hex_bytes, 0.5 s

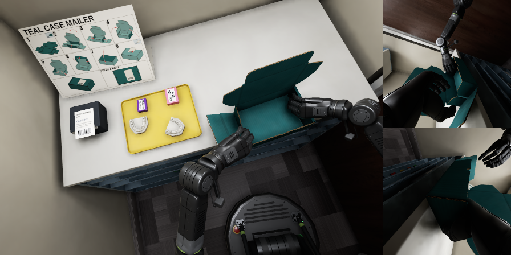R 320 818 365, -20 67 72, -96 0 -27, 5, tips 15 39 123, 21 59 125, 4 60 125, -12 60 121, -28 62 109. L 71 715 190, 8 81 58, -93 27 -26, 43, tips 15 -18 124, 21 -76 125, 4 -76 125, -13 -76 122, -28 -79 109. Base. Camera 1704, -10 94 32, 99 10 0

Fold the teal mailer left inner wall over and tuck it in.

800800800800800800FFF8008008008008008008008008008008008008008008009C7ABB8488DB79F5956EC7FE8278008007C78007FF7D68018007D98007FF7D6801800800800
